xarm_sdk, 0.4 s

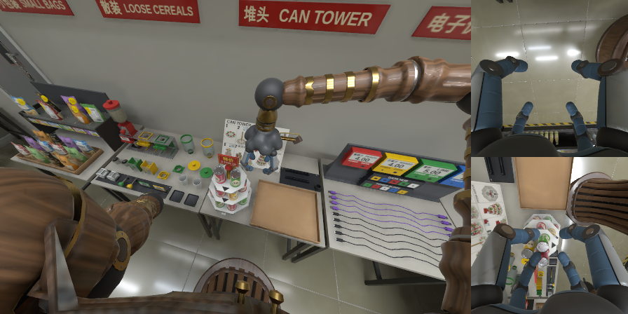R 508 17 409, -2 -1 -100, -71 70 0, 59, tips 0 -39 178, 40 0 179, 0 40 179, -39 0 179. L 79 782 -2, 0 0 -100, 64 -77 0, 120, tips 0 70 179, 69 0 179, 0 -69 179, -69 0 179. Base. Camera 111 21 901, 63 15 -76, 23 -97 0
right.set_servo_cartesian([507.7, 17.1, 409.5, 179.9, -1.1, -134.7])
right.set_gripper_position(259)
right.move_thumb(0.0, -39.4, 178.4)
right.move_index(39.9, 0.1, 178.9)
right.move_middle(0.2, 39.6, 179.1)
right.move_ring(-39.4, -0.1, 178.5)
left.set_servo_cartesian([79.4, 781.8, -2.3, 179.9, 0.3, 40.0])
left.set_gripper_position(522)
left.move_thumb(0.0, 70.2, 179.1)
left.move_index(69.5, 0.0, 179.0)
left.move_middle(0.0, -69.4, 179.1)
left.move_ring(-69.4, 0.0, 179.0)
base.move(0.0, 0.0, 0.0)

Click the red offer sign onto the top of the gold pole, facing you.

right.set_servo_cartesian([481.8, -60.2, 407.7, 179.8, -1.7, -134.7])
right.set_gripper_position(260)
right.move_thumb(0.0, -39.5, 178.4)
right.move_index(39.9, -0.2, 178.2)
right.move_middle(0.1, 39.5, 179.1)
right.move_ring(-40.3, -0.1, 178.2)
left.set_servo_cartesian([79.4, 781.7, -2.3, 179.9, 0.2, 40.0])
left.set_gripper_position(525)
left.move_thumb(0.0, 70.0, 179.1)
left.move_index(69.8, 0.0, 179.1)
left.move_middle(0.0, -69.8, 179.1)
left.move_ring(-69.8, 0.0, 179.1)
base.move(-0.1, 0.1, 0.0)
